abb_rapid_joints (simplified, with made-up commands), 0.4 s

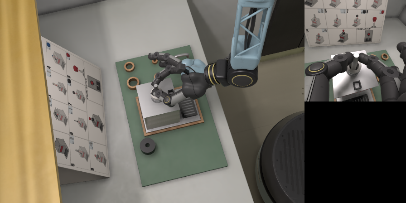R joints 4 56 6 126 4 -61 80, 764 9 205, 86 -2 -51, 1 -100 6, 6, tips 0 -15 174, 30 95 176, 0 14 177, -30 95 176. Torso joints 772. Camera 670 555 1307, 9 -41 -91, -100 -6 -7
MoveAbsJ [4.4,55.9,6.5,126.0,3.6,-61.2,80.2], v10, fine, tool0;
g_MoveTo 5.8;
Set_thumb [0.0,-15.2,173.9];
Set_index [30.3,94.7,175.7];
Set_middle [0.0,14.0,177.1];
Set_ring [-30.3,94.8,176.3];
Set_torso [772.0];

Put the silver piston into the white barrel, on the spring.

MoveAbsJ [4.2,55.2,6.3,126.0,3.7,-59.4,80.4], v10, fine, tool0;
g_MoveTo 8.8;
Set_thumb [0.0,-17.4,173.4];
Set_index [30.3,94.8,175.6];
Set_middle [0.0,15.5,176.8];
Set_ring [-30.3,95.0,176.0];
